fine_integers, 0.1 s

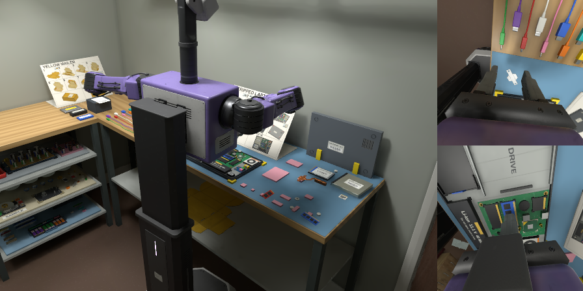R 372 60 50, -1 0 -100, 100 -9 0, 0. L 291 381 83, -1 0 -100, 99 -10 -1, 52. Base. Camera -841 -836 840, 70 55 -45, 62 -78 1
37196,5976,4993,-23153,-21212,87,0,29089,38058,8255,-23249,-21026,9,5245,0,0,0

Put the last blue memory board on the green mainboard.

37157,4178,5734,-23111,-21174,-13,4000,29054,38021,8255,-23247,-21024,4,5245,1,0,-1
